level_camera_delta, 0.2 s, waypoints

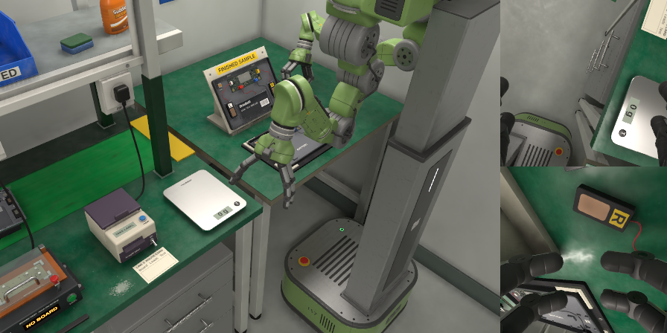R 205 927 1567, -20 86 -47, 86 39 33, 29, tips 18 -23 132, 18 21 131, -18 22 131, -18 -22 131. L 52 778 812, -25 93 -28, -89 -11 43, 126, tips 18 74 147, 18 -74 147, -18 -74 147, -18 74 147. Base. Camera 1746, 2 65 76, 100 -3 0

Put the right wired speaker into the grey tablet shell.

R499502512519481502511t500495500i500507500m500507500r500493500 L500500500500501500500 B499500500
